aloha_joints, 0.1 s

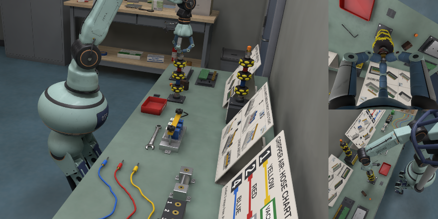R joints -37 12 95 -5 66 -42, 374 277 263, 0 0 -100, 15 99 0, 12, tips 0 -14 132, 13 7 132, -12 6 132. Torso joints 280. Base. Camera 635 -1489 755, -16 89 -42, 97 21 8
[-0.654, 0.215, 1.665, -0.089, 1.159, -0.740, 0.08, 0.000, -0.014, 0.132, 0.013, 0.007, 0.132, -0.012, 0.006, 0.132, 0.280, 0.000, 0.000, 0.000]

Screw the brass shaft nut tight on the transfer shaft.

[-0.654, 0.220, 1.661, -0.088, 1.159, -0.278, 0.00, 0.000, -0.012, 0.131, 0.008, 0.005, 0.130, -0.008, 0.005, 0.130, 0.280, 0.000, 0.000, 0.000]
